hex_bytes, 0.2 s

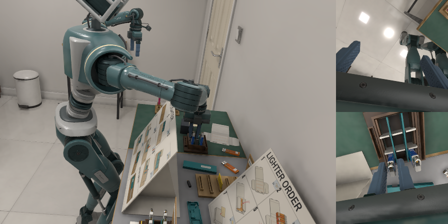R 183 627 1024, 1 100 1, 100 -1 -1, 20. L -151 427 1565, 0 100 0, 36 0 -93, 110. Base. Camera 708, 5 46 89, 99 -11 0

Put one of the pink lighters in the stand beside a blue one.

80D7F8701800800800D08800800800800800800000800800800
